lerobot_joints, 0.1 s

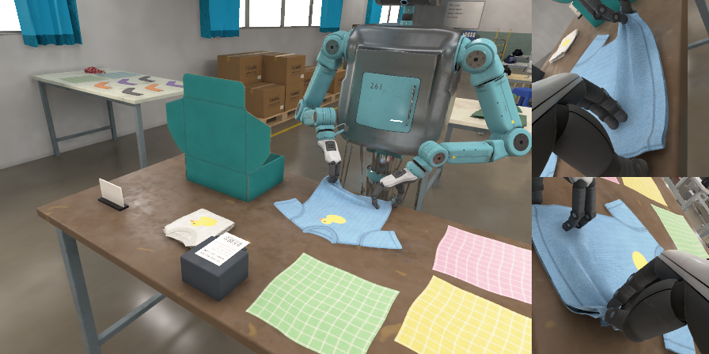R joints -2 24 -32 126 18 -73 3, 306 -97 862, -7 0 -100, 77 63 -5, 0, tips 18 45 121, 20 58 126, 5 52 123. L joints -4 34 -39 119 25 -51 -7, 291 102 816, 3 -4 -100, -62 78 -5, 51, tips 15 -14 124, 21 -79 126, 4 -80 126. Torso joints 391. Base. Camera 1418 345 1395, -76 -50 -42, -56 83 3
{"right_j1.pos": -2.4, "right_j2.pos": 24.3, "right_j3.pos": -32.2, "right_j4.pos": 126.2, "right_j5.pos": 18.3, "right_j6.pos": -72.5, "right_j7.pos": 3.2, "right_grip.pos": 0, "right_thumb_x.pos": 17.7, "right_thumb_y.pos": 45.2, "right_thumb_z.pos": 121.5, "right_index_x.pos": 20.3, "right_index_y.pos": 58.2, "right_index_z.pos": 125.5, "right_middle_x.pos": 5.2, "right_middle_y.pos": 52.5, "right_middle_z.pos": 123.2, "left_j1.pos": -3.6, "left_j2.pos": 34.4, "left_j3.pos": -38.6, "left_j4.pos": 119.1, "left_j5.pos": 25.2, "left_j6.pos": -50.6, "left_j7.pos": -6.7, "left_grip.pos": 53, "left_thumb_x.pos": 15.1, "left_thumb_y.pos": -13.8, "left_thumb_z.pos": 124.0, "left_index_x.pos": 20.8, "left_index_y.pos": -79.2, "left_index_z.pos": 125.6, "left_middle_x.pos": 4.5, "left_middle_y.pos": -79.8, "left_middle_z.pos": 125.7, "t1.pos": 391.3, "forward.pos": 0.0, "left.pos": 0.0, "turn_left.pos": 0.0}

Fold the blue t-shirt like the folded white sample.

{"right_j1.pos": -2.4, "right_j2.pos": 24.3, "right_j3.pos": -32.2, "right_j4.pos": 126.2, "right_j5.pos": 18.3, "right_j6.pos": -72.6, "right_j7.pos": 3.2, "right_grip.pos": 0, "right_thumb_x.pos": 20.6, "right_thumb_y.pos": 74.3, "right_thumb_z.pos": 104.3, "right_index_x.pos": 19.6, "right_index_y.pos": 32.0, "right_index_z.pos": 112.7, "right_middle_x.pos": 4.9, "right_middle_y.pos": 45.2, "right_middle_z.pos": 119.0, "left_j1.pos": -3.8, "left_j2.pos": 34.4, "left_j3.pos": -38.7, "left_j4.pos": 118.6, "left_j5.pos": 25.2, "left_j6.pos": -49.8, "left_j7.pos": -6.9, "left_grip.pos": 39, "left_thumb_x.pos": 16.0, "left_thumb_y.pos": -25.8, "left_thumb_z.pos": 123.0, "left_index_x.pos": 20.8, "left_index_y.pos": -71.2, "left_index_z.pos": 124.6, "left_middle_x.pos": 4.5, "left_middle_y.pos": -74.8, "left_middle_z.pos": 124.7, "t1.pos": 391.1, "forward.pos": 0.0, "left.pos": -0.2, "turn_left.pos": 0.0}
